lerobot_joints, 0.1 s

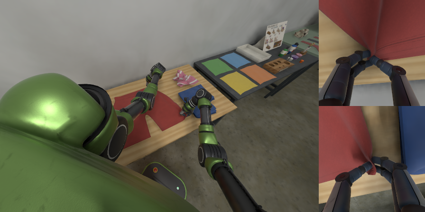R joints -28 37 64 41 -110 78, 567 119 831, 4 4 -100, 76 -65 0, 0, tips 0 -7 142, 12 8 144, -12 7 144. L joints 21 47 46 -41 -98 -67, 670 529 831, 15 13 -98, -68 73 0, 0, tips 0 3 142, 12 -9 145, -12 -2 144. Torso joints 563. Base. Head 34 54. Camera 97 44 1558, 48 33 -82, 57 -82 0
{"right_j1.pos": -28.2, "right_j2.pos": 36.9, "right_j3.pos": 64.3, "right_j4.pos": 40.5, "right_j5.pos": -109.5, "right_j6.pos": 78.3, "right_grip.pos": 0, "right_thumb_x.pos": 0.0, "right_thumb_y.pos": -7.3, "right_thumb_z.pos": 141.6, "right_index_x.pos": 11.5, "right_index_y.pos": 7.7, "right_index_z.pos": 144.4, "right_middle_x.pos": -11.5, "right_middle_y.pos": 7.3, "right_middle_z.pos": 144.5, "left_j1.pos": 20.5, "left_j2.pos": 46.7, "left_j3.pos": 46.1, "left_j4.pos": -41.0, "left_j5.pos": -97.9, "left_j6.pos": -67.2, "left_grip.pos": 0, "left_thumb_x.pos": 0.0, "left_thumb_y.pos": 3.2, "left_thumb_z.pos": 141.6, "left_index_x.pos": 11.5, "left_index_y.pos": -9.3, "left_index_z.pos": 144.8, "left_middle_x.pos": -11.5, "left_middle_y.pos": -2.1, "left_middle_z.pos": 143.6, "t1.pos": 562.7, "forward.pos": 0.0, "left.pos": 0.0, "turn_left.pos": 0.0, "pan.pos": 34.4, "tilt.pos": 54.4}

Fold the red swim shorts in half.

{"right_j1.pos": -28.5, "right_j2.pos": 33.2, "right_j3.pos": 75.1, "right_j4.pos": 42.7, "right_j5.pos": -110.2, "right_j6.pos": 81.2, "right_grip.pos": 0, "right_thumb_x.pos": 0.0, "right_thumb_y.pos": 6.6, "right_thumb_z.pos": 134.3, "right_index_x.pos": 11.5, "right_index_y.pos": -4.0, "right_index_z.pos": 138.6, "right_middle_x.pos": -11.5, "right_middle_y.pos": -3.8, "right_middle_z.pos": 138.8, "left_j1.pos": 21.3, "left_j2.pos": 43.4, "left_j3.pos": 55.9, "left_j4.pos": -41.4, "left_j5.pos": -101.6, "left_j6.pos": -70.8, "left_grip.pos": 0, "left_thumb_x.pos": 0.0, "left_thumb_y.pos": -10.1, "left_thumb_z.pos": 134.0, "left_index_x.pos": 11.5, "left_index_y.pos": 4.0, "left_index_z.pos": 139.1, "left_middle_x.pos": -11.5, "left_middle_y.pos": 7.3, "left_middle_z.pos": 139.0, "t1.pos": 562.9, "forward.pos": 0.0, "left.pos": 0.0, "turn_left.pos": 0.0, "pan.pos": 34.4, "tilt.pos": 54.4}
